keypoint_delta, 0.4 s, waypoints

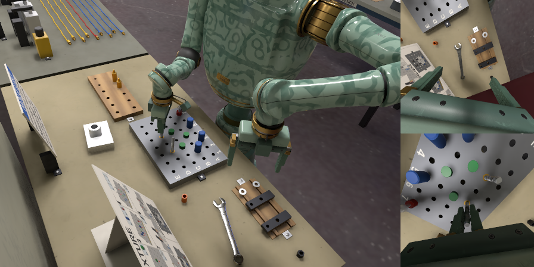R -62 748 789, -1 100 0, -16 0 -99, 14. L 194 574 500, 1 100 0, 99 -1 -10, 110. Base. Camera 1681, 7 69 72, 99 -10 0

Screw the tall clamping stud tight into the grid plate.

R501499500487500505510499492 L500500500 B500500500
